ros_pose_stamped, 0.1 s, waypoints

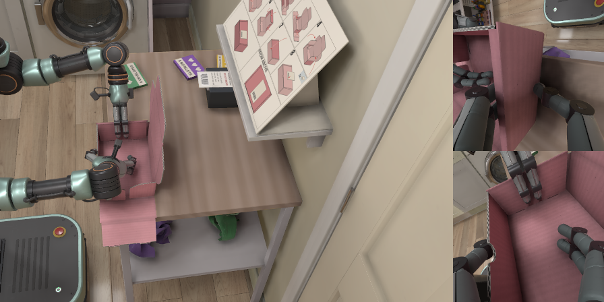R 380 -14 838, 6 80 -59, 93 -26 -25, 83, tips 0 -51 145, 12 49 147, -12 49 146. L 414 90 826, -1 -59 -81, 2 81 -59, 11, tips 0 15 143, 12 -14 145, -12 -13 147. Base. Camera 421 -941 1967, 20 62 -76, 98 -19 10
right_pose: {position: {x: 0.3802, y: -0.0137, z: 0.8377}, orientation: {x: -0.743, y: -0.495, z: -0.277, w: 0.356}}
right_gripper: {position: 0.0832}
right_thumb: {thumb_x: 0.0000, thumb_y: -0.0509, thumb_z: 0.1449}
right_index: {index_x: 0.0115, index_y: 0.0494, index_z: 0.1468}
right_middle: {middle_x: -0.0115, middle_y: 0.0493, middle_z: 0.1462}
left_pose: {position: {x: 0.4138, y: 0.0901, z: 0.8264}, orientation: {x: -0.012, y: -0.951, z: 0.308, w: 0.001}}
left_gripper: {position: 0.0115}
left_thumb: {thumb_x: 0.0000, thumb_y: 0.0149, thumb_z: 0.1432}
left_index: {index_x: 0.0115, index_y: -0.0144, index_z: 0.1451}
left_middle: {middle_x: -0.0115, middle_y: -0.0129, middle_z: 0.1466}
base: {forward: 0.0000, left: 0.0000, turn_left: 0.000}

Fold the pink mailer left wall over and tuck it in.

right_pose: {position: {x: 0.3789, y: -0.0147, z: 0.8220}, orientation: {x: -0.750, y: -0.485, z: -0.257, w: 0.369}}
right_gripper: {position: 0.0935}
right_thumb: {thumb_x: 0.0000, thumb_y: -0.0477, thumb_z: 0.1449}
right_index: {index_x: 0.0115, index_y: 0.0497, index_z: 0.1468}
right_middle: {middle_x: -0.0115, middle_y: 0.0762, middle_z: 0.1416}
left_pose: {position: {x: 0.4153, y: 0.0907, z: 0.8208}, orientation: {x: -0.006, y: -0.964, z: 0.264, w: 0.004}}
left_gripper: {position: 0.0013}
left_thumb: {thumb_x: 0.0000, thumb_y: 0.0037, thumb_z: 0.1379}
left_index: {index_x: 0.0115, index_y: -0.0070, index_z: 0.1418}
left_middle: {middle_x: -0.0115, middle_y: 0.0009, middle_z: 0.1412}
base: {forward: -0.0006, left: -0.0009, turn_left: 0.000}
